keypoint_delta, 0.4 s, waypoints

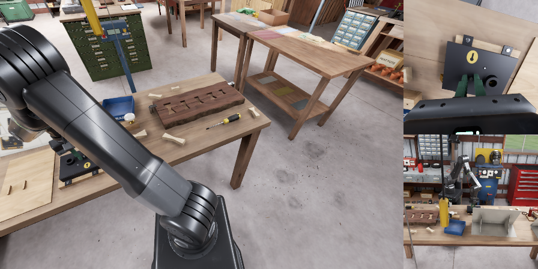R -505 603 423, 0 100 0, -70 0 -71, 15. Base. Camera 663, 0 74 67, 100 0 0

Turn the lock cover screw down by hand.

R500500501489499490512499509 B500500500
